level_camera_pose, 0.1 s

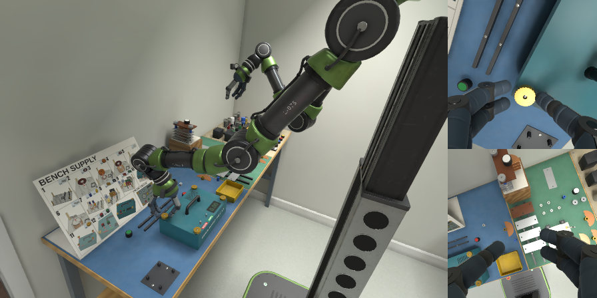R 67 313 1170, -32 93 20, 65 6 76, 42, tips 0 -30 145, 12 29 147, -12 29 146. L -166 654 709, -7 100 0, 100 7 -7, 29, tips 0 24 146, 12 -22 147, -12 -22 146. Base. Camera 1556, 4 46 89, 100 -9 0
R517578543468593520565506576042t500500500i500500500m500500500 L459664427493600500600507493029t500500500i500500500m500500500 B500500500

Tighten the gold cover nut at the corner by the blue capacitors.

L460662427496600499596504528027t500498500i500501500
